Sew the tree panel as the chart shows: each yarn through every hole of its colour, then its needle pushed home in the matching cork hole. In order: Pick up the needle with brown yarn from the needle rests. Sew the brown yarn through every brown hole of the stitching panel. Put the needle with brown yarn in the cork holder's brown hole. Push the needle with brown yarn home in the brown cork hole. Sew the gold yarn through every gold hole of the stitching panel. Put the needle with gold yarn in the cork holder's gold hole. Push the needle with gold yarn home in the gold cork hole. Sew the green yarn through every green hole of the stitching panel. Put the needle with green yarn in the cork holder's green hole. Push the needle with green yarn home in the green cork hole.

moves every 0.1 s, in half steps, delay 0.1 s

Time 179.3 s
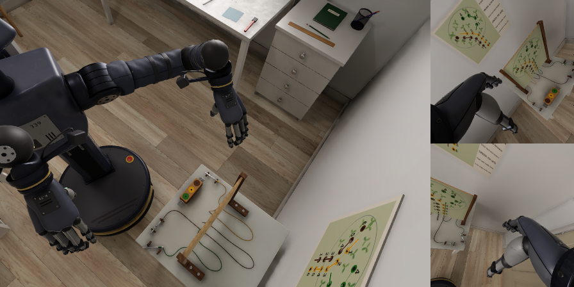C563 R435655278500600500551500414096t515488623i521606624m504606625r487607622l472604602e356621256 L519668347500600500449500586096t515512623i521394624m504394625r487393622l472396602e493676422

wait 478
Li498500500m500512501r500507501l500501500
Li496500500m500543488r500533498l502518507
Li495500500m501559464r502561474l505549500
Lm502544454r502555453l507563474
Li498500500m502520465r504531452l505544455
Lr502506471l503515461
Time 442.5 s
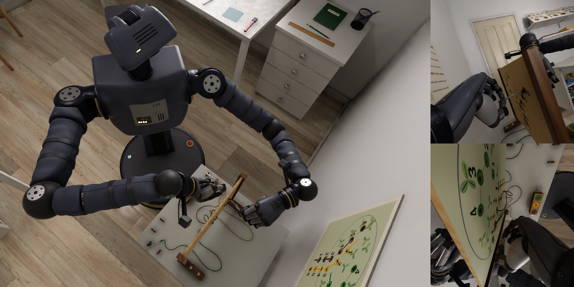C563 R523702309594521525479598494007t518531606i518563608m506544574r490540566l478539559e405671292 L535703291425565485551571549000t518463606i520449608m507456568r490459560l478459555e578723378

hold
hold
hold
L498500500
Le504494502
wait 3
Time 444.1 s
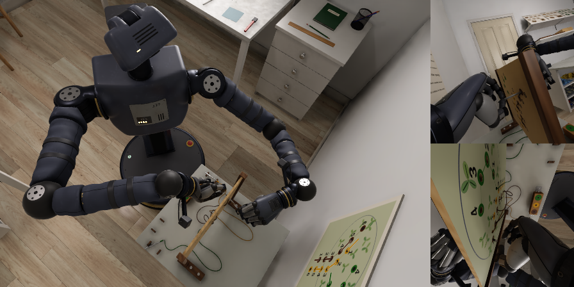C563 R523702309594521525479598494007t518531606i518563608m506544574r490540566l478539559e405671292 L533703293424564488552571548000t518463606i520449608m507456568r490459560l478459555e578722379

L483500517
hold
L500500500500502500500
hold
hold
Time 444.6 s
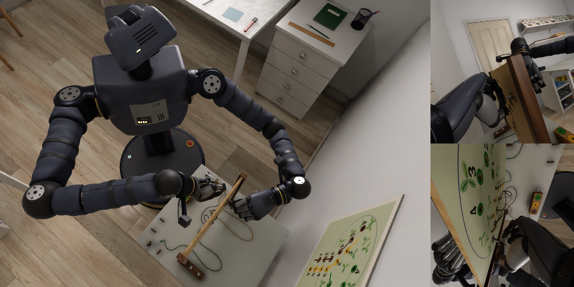C563 R523701309594521525479598494007t518531606i518563608m506544574r490540566l478539559e405671292 L529703297423564492554571546000t518463606i520449608m507456568r490459560l478459555e578723380

R500500500
hold
hold
hold
hold
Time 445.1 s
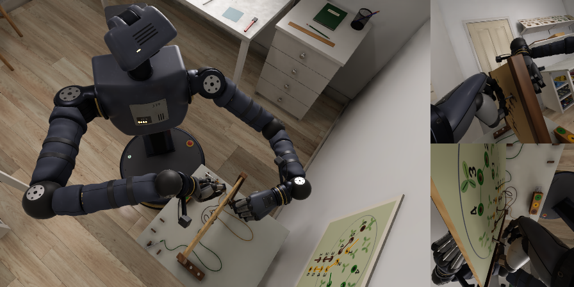C563 R523702309594521525479598494007t518531606i518563608m506544574r490540566l478539559e405671292 L529703297423564493554571545000t518463606i520449607m507456568r490459560l478459555e578723380

hold
hold
hold
hold
hold
hold
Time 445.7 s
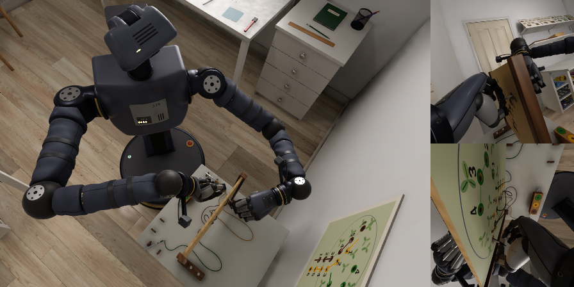C563 R523702309594521525479598494007t518531606i518563608m506544574r490540566l478539559e405671292 L529703297423564493554571545000t518463606i520449607m507456568r490459560l478459555e578723380

Lt501498499i500502499l501500500
hold
Lt501497499l500500499
Lm500500499
hold
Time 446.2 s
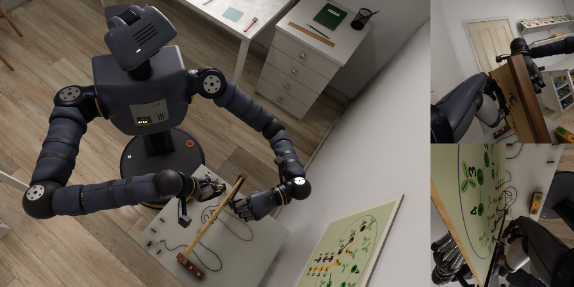C563 R523702309594521525479598494007t518531606i518563608m506544574r490540566l478539559e405671292 L529703297423564493554571545000t518463606i519449608m507456568r490459560l479459555e578723380

hold
R502500502t500501500i500499500
R506500504t499505500i500495500
hold
Rt500504500i501495500
Ri500495500
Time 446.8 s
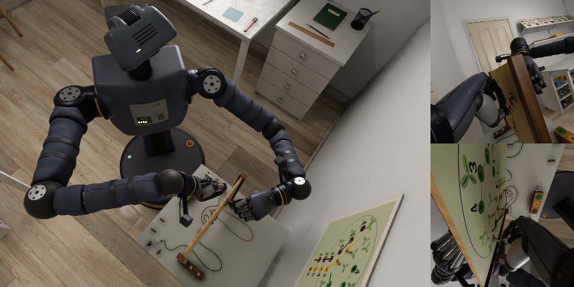C563 R524702310594521525479598494002t517534606i518560608m506544574r490540566l478539559e406671292 L529703297423564493554571545000t518463607i519449608m507456567r490459560l478459554e578723380

Ri500495500
Rt500501500i500495500
Rt500502500i501495500
Rt500498500i501495499
Rt500500499i500498499
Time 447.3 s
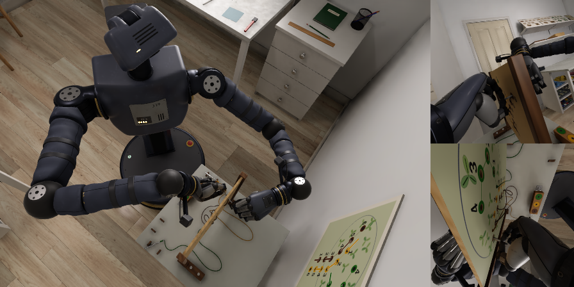C563 R524702310594521525479598494000t518536607i519554608m506544574r490540566l478539559e406671292 L529703297423564493554571545000t518463607i519449608m507456567r490459560l478459554e578723380

Rt501504498i501496497m500500498r500501498l501500498
Rm500500497r500500497
R500500500m500500497l501500497
Rt500504498m500500497r500500497
Rm500500497r500500497l500500498
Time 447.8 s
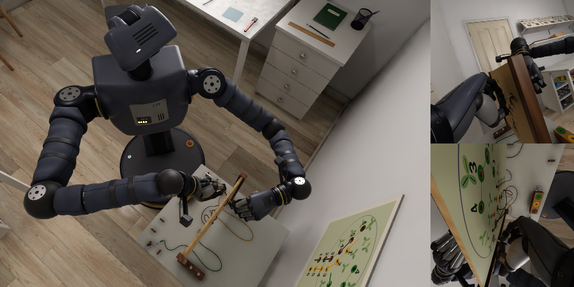C563 R524702310594521525479598494000t518536606i520552608m506544572r490540563l479539557e406671292 L529703297423564493554571545000t518463607i519449608m507456567r490459560l478459554e578723380

Rm500500497r500500497l500500498
Rm500500497r500500497l500500498
hold
Rm500500497r500501498l500501498
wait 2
Rm500501499r499501499l500501499
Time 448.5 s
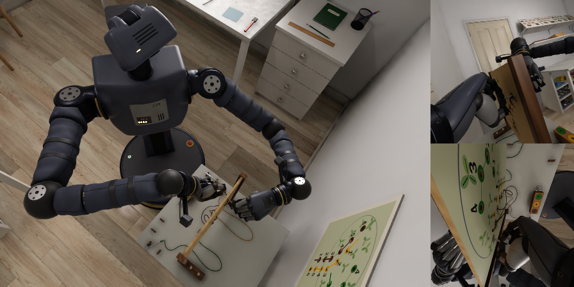C563 R524702310594521525479598494000t518537606i520552608m506544565r490541558l479540553e406671292 L529703297423564493554571545000t518463607i519449608m507456567r490459560l478459554e578723380

Lt500499499m500500501
Lt500499500i500501500m500500501
Lt500501500i500499500m500500499
Lt500503500i500497500m500500499
Lt500504501i499496500
Lt500506500i499493500m500500501r500500501l500500501
Li499491500m500500502r500500502l500500502
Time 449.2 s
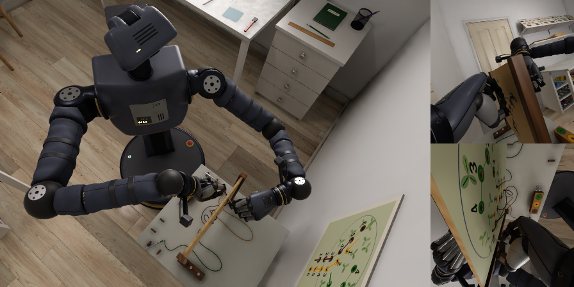C563 R524702310594521525479598494000t518537606i520552608m506545564r490542558l478541552e406671292 L529703297423564493554571545000t518465607i519446608m507456567r490459560l478459554e578723380

Lm499499504r500501504
Lm499500506r500501504l500500502
Lr500501503
Lr500500502l500500502
hold
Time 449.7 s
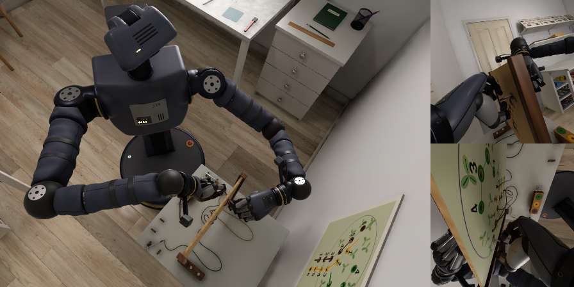C563 R524702310594521525479598494000t518537606i520552608m506545564r490542558l478541552e406671292 L529703297423564493554571545008t518470606i518437608m506456573r490460564l478460557e578723380

R498500502498500498500 Lm500500501r500500501
R492502506498498498500 Ll501501502
R485502515496496496500
R473502527494494494500 Ll501501501
R466500536493492490500
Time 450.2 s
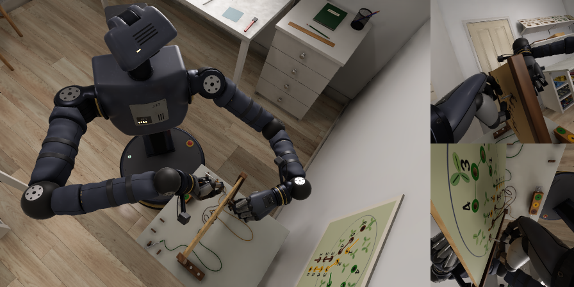C563 R522702312594520527482598491000t518537606i520552608m506545564r490542558l478541552e404671292 L529703297423564493554571545008t518470606i518437608m506457574r490460566l479460560e578723380

R460488538493492488500e456492502
R460472534491492482500 L498498500500498500500
R465452522487490473500 L500500500502496502500
R470438510484486465500 L504504496504494506500
R472428501482484461500 L511512489507486512500
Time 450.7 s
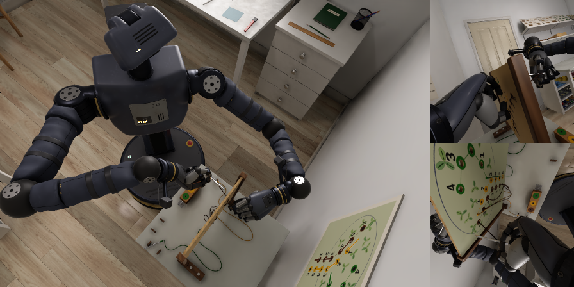C563 R512694320594506533501598481000t518537606i520552608m506545564r490542558l478541552e392670292 L529703297423563492553571547008t518470606i518437608m506457574r490460566l479461560e578723380

R476422497482484461500 L515516485509482516500
R480418493482484461500 L512512491
R481416489482484461500 L504504498
R481416485484484461500 L500500500500500500500
R481414485484484459500
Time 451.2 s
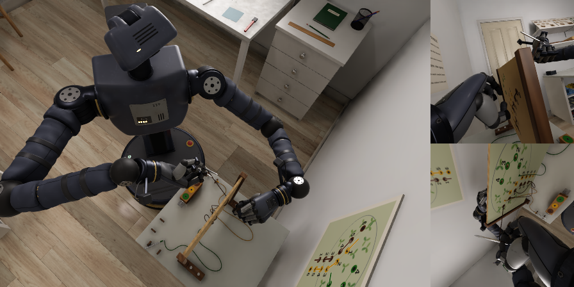C563 R506671319585480548538587468000t518537606i520552608m506545564r490542558l478541552e379677293 L531705294419557488543572554008t518470606i518437608m506457574r490460566l479461560e577726383

R481414487482486459500
R479414489482486461500 L500500500
R474416497484486465500
R472428503488488471500
R482460505493494484500
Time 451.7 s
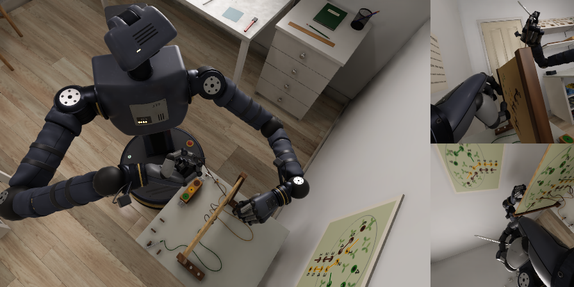C563 R499648317568461563569563464000t518537606i520552608m506545564r490542558l478541552e378688293 L531705294419557488543572555008t518470606i518437608m506457574r490460566l479461560e577726383

hold
hold
hold
R500500500
hold
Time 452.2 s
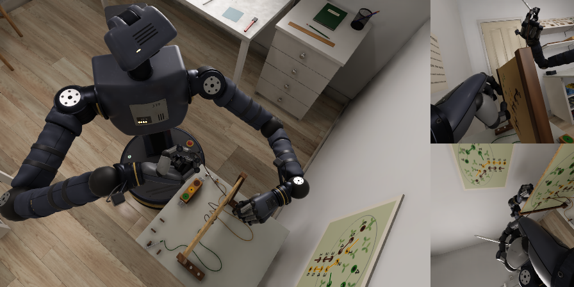C563 R498645318565460564572559464000t518537606i520552608m506545564r490542558l478541552e379690293 L531705294419557488543572554008t518470606i518437608m506457574r490460566l479461560e577726383

hold
hold
hold
hold
hold
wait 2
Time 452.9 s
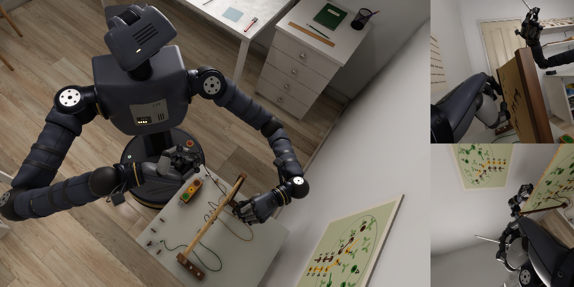C563 R498645318565460564572559464000t518537606i520552608m506545564r490542558l478541552e379690293 L531705294419557488543572554008t518470606i518437608m506457574r490460566l479461560e577726383

hold
hold
hold
hold
hold
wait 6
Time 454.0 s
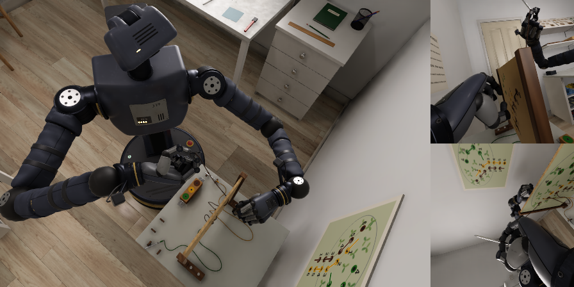C563 R498645318565460564572559464000t518537606i520552608m506545564r490542558l478541552e379690293 L531705294419557488543572554008t518470606i518437608m506457574r490460566l479461560e577726383

hold
hold
hold
hold
hold
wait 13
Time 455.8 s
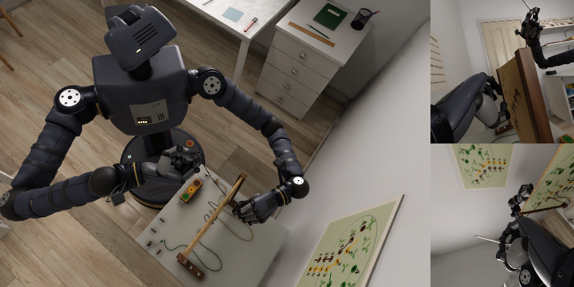C563 R498645318565460564572559464000t518537606i520552608m506545564r490542558l478541552e379690293 L531705294419557488543572554008t518470606i518437608m506457574r490460566l479461560e577726383

hold
hold
hold
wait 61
R492488504
R486476507
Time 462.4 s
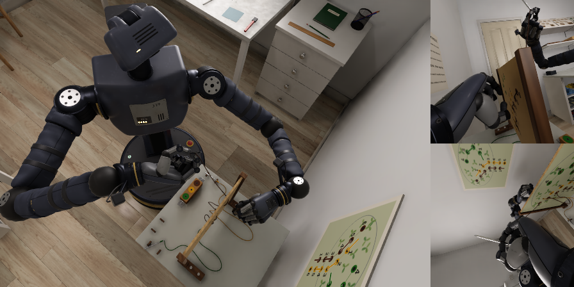C563 R498645318565460564572559464000t518537606i520552608m506545564r490542558l478541552e379690293 L531705294419557488543572554008t518470606i518437608m506457574r490460566l479461560e577726383

R484472507
R484474507e488480503
R484474505e488482503
R484476505e490488503
R486476507e494486502
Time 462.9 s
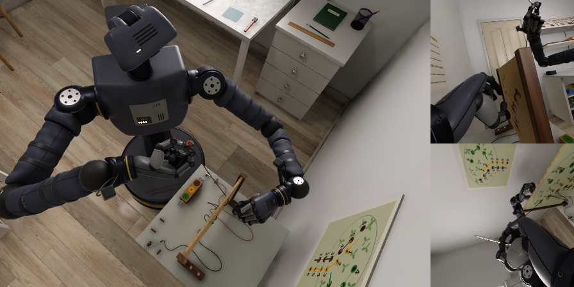C563 R494638319565460564572559464000t518537606i520552608m506545564r490542558l478541552e376685294 L531705294419557488543572554008t518470606i518437608m506457574r490460566l479461560e577726383

R486476507e492486502
R486476507e494488502
R486476505e494488502
R486474505e496486502
R486476507e494488502
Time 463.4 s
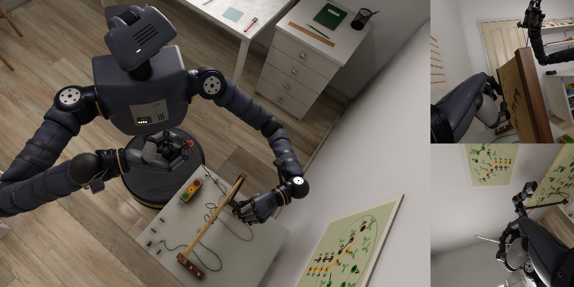C563 R490632321565460564572559464000t518537606i520552608m506545564r490542558l478541552e375682294 L531705294419557488543572555008t518470606i518437608m506457574r490460566l479461560e577726383

R492486504e496490502
hold
R500500500
hold
hold
hold
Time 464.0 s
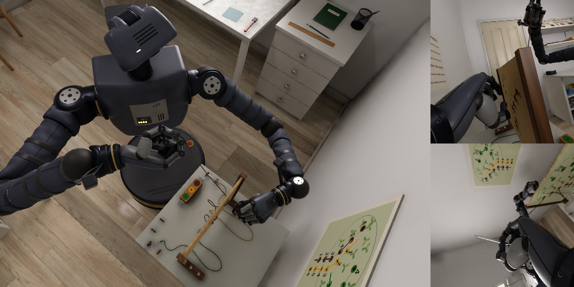C563 R488629322565460564572559464000t518537606i520552608m506545564r490542558l478541552e374680295 L531705294419557488543572554008t518470606i518437608m506457574r490460566l479461560e577726383

hold
hold
hold
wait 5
R494490502
R488480505
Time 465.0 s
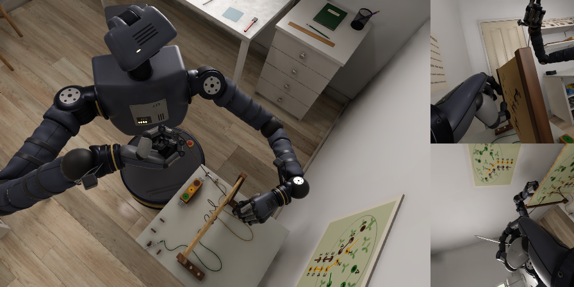C563 R488629322565460564572559464000t518537606i520552608m506545564r490542558l478541552e374680295 L531705294419557488543572554008t518470606i518437608m506457574r490460566l479461560e577726383

R484474507
R484474507
R486476507
R486476507
R486474507
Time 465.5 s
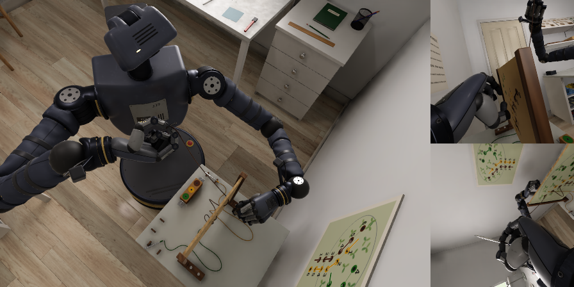C563 R485622323565460564572559464000t518537606i520552608m506545564r490542558l478541552e372677296 L531705294419557488543572554008t518470606i518437608m506457574r490460566l479461560e577726383

R486476505
R490486503
hold
hold
hold
hold
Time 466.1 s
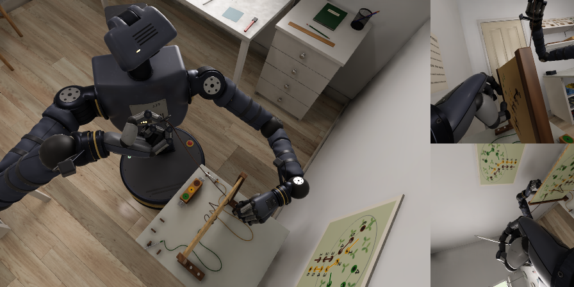C563 R482618324565460564572559464000t518537606i520552608m506545564r490542558l478541552e372674296 L531705294419557488543572554008t518470606i518437608m506457574r490460566l479461560e577726383

hold
hold
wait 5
R496490502
R490482505
R488478507
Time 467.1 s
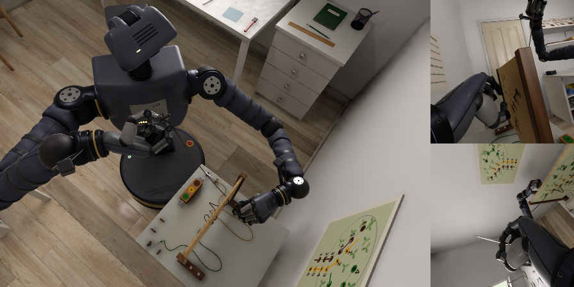C563 R482617324565460564572559464000t517537606i520552608m506545564r490542558l478541552e372674296 L531705294419557488543572554008t518470606i518437608m506457574r490460566l479461560e577726383

R486480507
R488480505
R488480505
hold
R498496502
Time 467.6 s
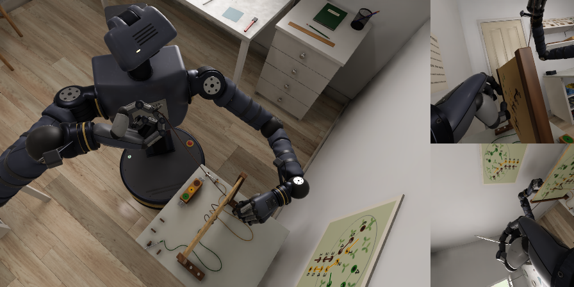C563 R478612326565460564572559464000t517537606i520552608m506545564r490542558l478541552e371671297 L531705294419557488543572554008t518470606i518437608m506457574r490460566l479461560e577726383

hold
hold
hold
hold
hold
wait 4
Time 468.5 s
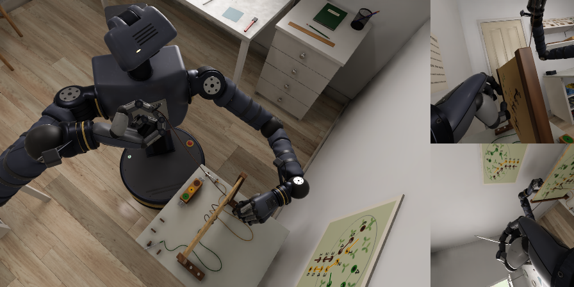C563 R478612326565460564572559464000t517537606i520552608m506545564r490542558l478541552e371671297 L531705294419557488543572554008t518470606i518437608m506457574r490460566l479461560e577726383

hold
hold
hold
hold
hold
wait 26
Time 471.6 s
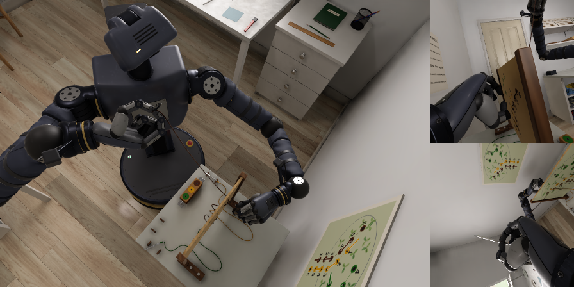C563 R478611326565460564572559464000t517537606i520552608m506545564r490542558l478541552e371671297 L531705294419557488543572554008t518470606i518437608m506457574r490460566l479461560e577726383

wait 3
R500504498502500502500
R502522496517502511500
R506542492533502524500
R508550492540502530500
R510552491542502532500
R512552493542502532500
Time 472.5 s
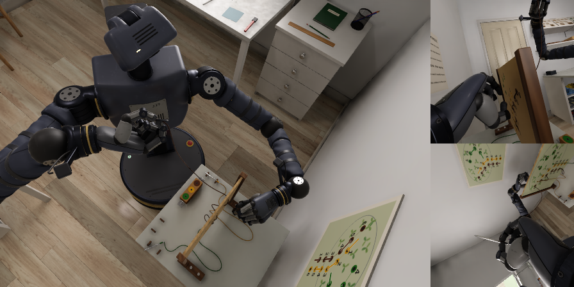C563 R480619324572458555562575477000t517537606i520552608m506545564r490542558l478541552e368671298 L531705294419557488543572554008t518470606i518437608m506457574r490460566l479461560e577726383

R512552493540502532500
R514552495540502534500
R516554495540502534500e500488502
R518554497540502532500
R518554497540502532500
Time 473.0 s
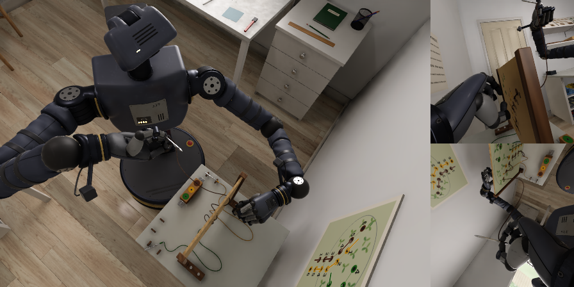C563 R484634322585464538535593509000t517537606i520552608m506545564r490542558l478541552e367669299 L531705294419557488543572554008t518470606i518437608m506457574r490460566l479461560e577726383

R520556497540502534500
R522558497540502534500
R524558501540504532500
R526560501540504532500
R526560501540502534500
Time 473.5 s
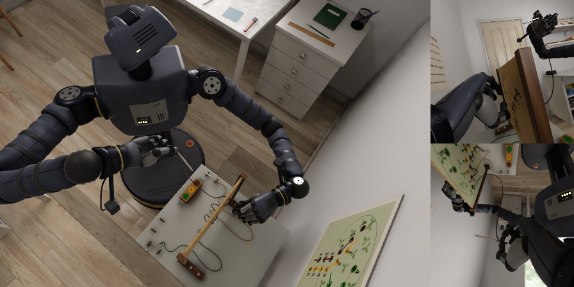C563 R490649321595480525508590543000t517537606i520552608m506545564r490542558l478541552e371668298 L531705294419557488543572554008t518470606i518437608m506457574r490460566l479461560e577726383

R528562503540502534500
R530566502538502534500
R532568502538504534500e537506488
R534570504540504534500e539508488
R536574506540504532500e543514488
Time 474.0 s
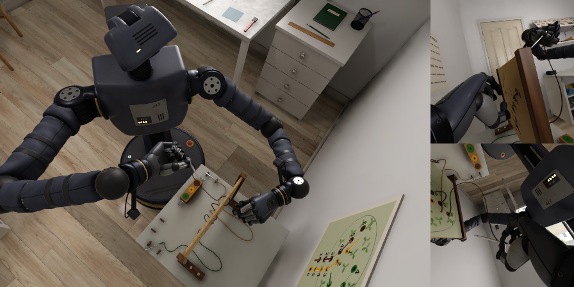C563 R498668321598503519484567573000t517537606i520552608m506545564r490542558l478541552e380670294 L531705294419557488543572554008t518470606i518437608m506457574r490460566l479461560e577726383

R536580506540504532500
R538586504538504534500
R538592506538504534500
R538598508536506532500
R536604506534506528500
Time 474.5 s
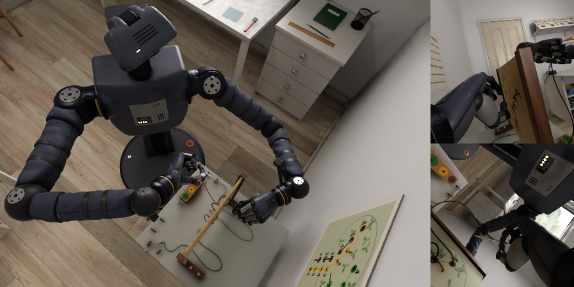C563 R508691322594526521471529591000t517537606i520552608m506545564r490542558l478541552e393677291 L531705294419557488543572554008t518470606i518437608m506457574r490460566l479461560e577726383

R532608504529506526500
R524610503525506523500
R514608501519508519500
R494600508513506511500
R477584517506504506500
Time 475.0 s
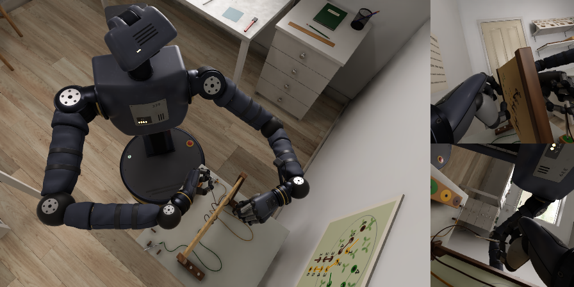C563 R516721324587542525474497596000t517537606i520552608m506545564r490542558l478541552e404692291 L531705294419557488543572555008t518470607i518437608m506457574r490460566l479461560e577726383

R467556526
R462532530e466506502
R462514530
R467506526
R481502515
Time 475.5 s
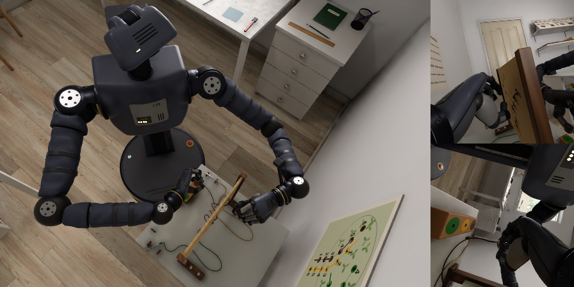C563 R507735330587543524476494597000t517537606i520552608m506545564r490542558l478541552e396699292 L531705294419557488543572554008t518470606i518437608m506457574r490460566l479461560e577726383

R492502504
hold
R500500500
hold
hold
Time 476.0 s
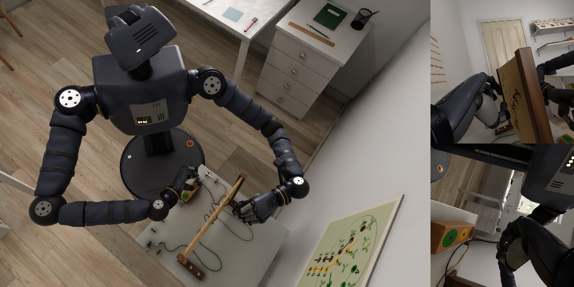C563 R505735332587543524476494597000t517537606i520552608m506545564r490542558l478541552e394699292 L531705294419557488543572554008t518470606i518437608m506457574r490460566l479461560e577726383

hold
hold
hold
hold
hold
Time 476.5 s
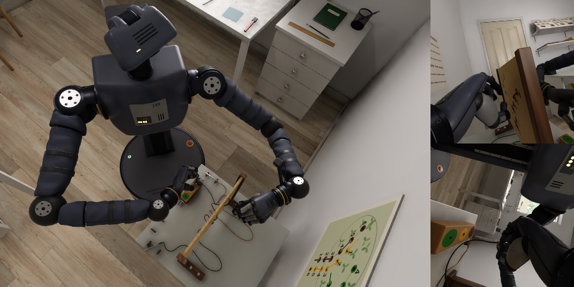C563 R505735332587543525476494597000t517537606i520552608m506545564r490542558l478541552e394699292 L531705294419557488543572554008t518470606i518437608m506457574r490460566l479461560e577726383

hold
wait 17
R500506502512500497500
R500512502522502495500
R500516500518502497500
R498514500
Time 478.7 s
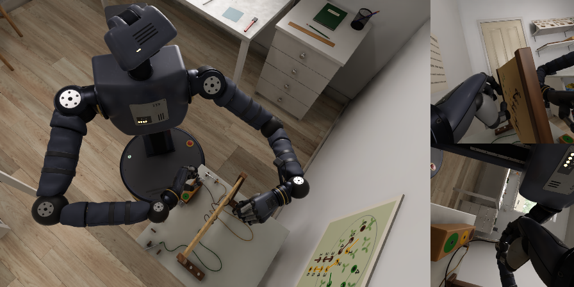C563 R505736332588540527476487596000t517537606i520552608m506545564r490542558l478541552e393704293 L531705294419557488543572554008t518470606i518437608m506457574r490460566l479461560e577726383

R500516500
R500518500
R500520500
R500520500
R500512500
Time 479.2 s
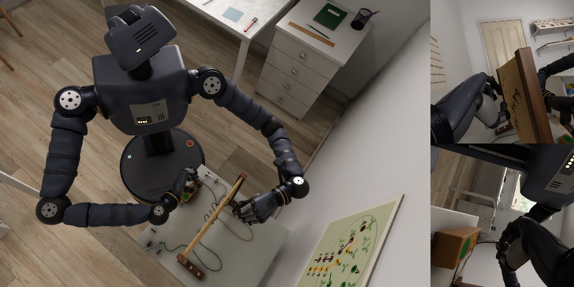C563 R505741332588539528476484596000t517537606i520552608m506545564r490542558l478541552e394708294 L531705294419557488543572554008t518470606i518437608m506457574r490460566l479461560e577726383

hold
hold
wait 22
Rr500501500
Rt501503499i500498499m500500501l500500501
Rt500499500i499504499m500499505r500499502l500500502
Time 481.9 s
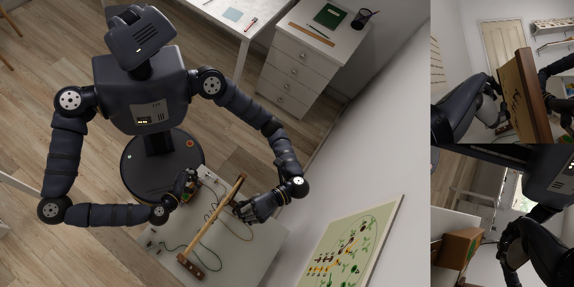C563 R505742332588539528476484596000t517537606i520552608m506545564r490542557l478541552e394708294 L531705294419557488543572554008t518470606i518437608m506457574r490460566l479461560e577726383

Rt500495500i499509500m500500506r500498506l501498505
Rt500494501i498510500m500500506r500499504l500499503
Ri499508501m500501504r500500503
Ri499503500m500500502r500500502l500500502
Rt500499500i500501500m500500502
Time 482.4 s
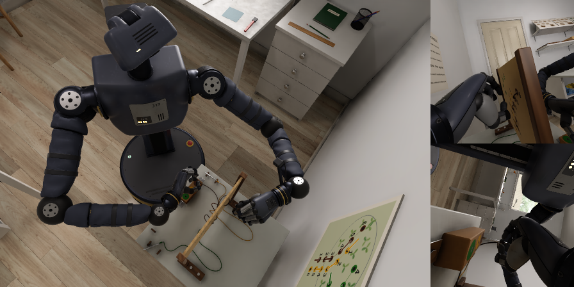C563 R505742332588539528476484596007t517531607i518563608m506545572r490541562l478540556e394708294 L531705294419557488543572554008t518470606i518437608m506457574r490460566l479461560e577726383

Rr500500502
Rm500499501r500500502l501500501
Rm500499501r500500502
R498500500l501500501
R496498500l500499501
